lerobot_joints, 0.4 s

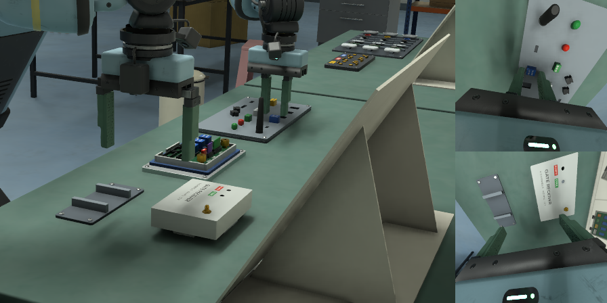R joints 133 39 -96 78 -82 92 -54, 610 -268 114, 1 0 -100, 100 5 1, 109. L joints 132 48 -106 91 -84 81 -46, 569 301 37, 1 0 -100, -100 -5 -1, 28. Torso joints 326. Base. Camera 1104 -1095 412, -39 87 -30, 90 43 5
{"right_j1.pos": 133.0, "right_j2.pos": 39.0, "right_j3.pos": -95.9, "right_j4.pos": 78.3, "right_j5.pos": -82.5, "right_j6.pos": 91.9, "right_j7.pos": -53.8, "right_grip.pos": 99, "left_j1.pos": 131.9, "left_j2.pos": 48.1, "left_j3.pos": -105.9, "left_j4.pos": 90.9, "left_j5.pos": -84.2, "left_j6.pos": 80.6, "left_j7.pos": -45.6, "left_grip.pos": 25, "t1.pos": 325.6, "forward.pos": 0.0, "left.pos": 0.0, "turn_left.pos": 0.0}

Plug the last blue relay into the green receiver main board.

{"right_j1.pos": 133.0, "right_j2.pos": 39.0, "right_j3.pos": -95.9, "right_j4.pos": 78.3, "right_j5.pos": -82.5, "right_j6.pos": 91.9, "right_j7.pos": -53.8, "right_grip.pos": 99, "left_j1.pos": 131.0, "left_j2.pos": 48.0, "left_j3.pos": -106.1, "left_j4.pos": 90.8, "left_j5.pos": -84.7, "left_j6.pos": 79.7, "left_j7.pos": -45.5, "left_grip.pos": 25, "t1.pos": 325.6, "forward.pos": -0.2, "left.pos": 0.2, "turn_left.pos": 0.0}
